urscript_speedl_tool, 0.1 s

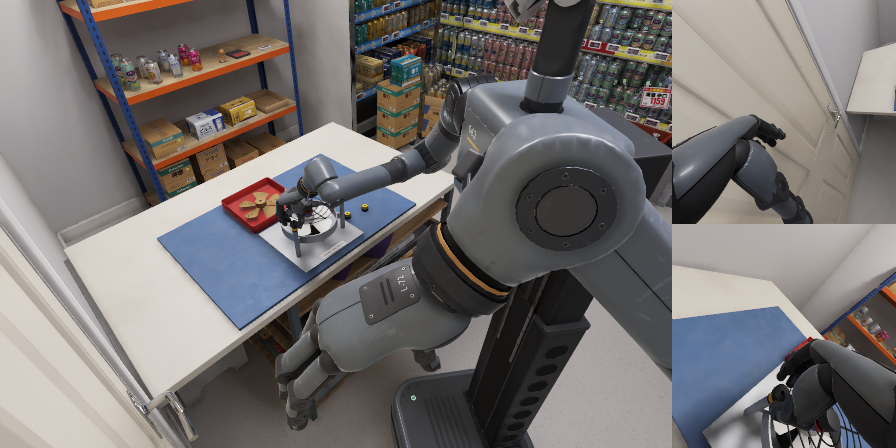R -171 780 929, 0 100 -1, -88 1 47, 30, tips 17 24 123, 26 70 125, 6 71 125, -13 40 67. L 7 330 188, 0 100 0, 99 0 12, 96, tips 17 13 122, 29 -106 123, 6 -107 125, -18 -107 121. Base. Camera 946, -3 65 76, 100 5 0

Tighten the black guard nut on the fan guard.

speedl(in_tool([0.014, -0.001, -0.007, 0.02, 0.01, -2.04]), a=5) # right
rq_move(175) # right
set_thumb([0.000, 0.000, 0.000]) # right
set_index([0.000, 0.000, 0.000]) # right
set_middle([0.000, 0.000, 0.000]) # right
set_ring([0.000, 0.000, 0.000]) # right
speedl(in_tool([0.000, 0.000, 0.000, 0.00, 0.00, 0.00]), a=5) # left
rq_move(0) # left
set_thumb([0.000, 0.000, 0.000]) # left
set_index([0.000, 0.000, 0.000]) # left
set_middle([0.000, 0.000, 0.000]) # left
set_ring([0.000, 0.000, 0.000]) # left
set_base([0.000, 0.000, 0.00])
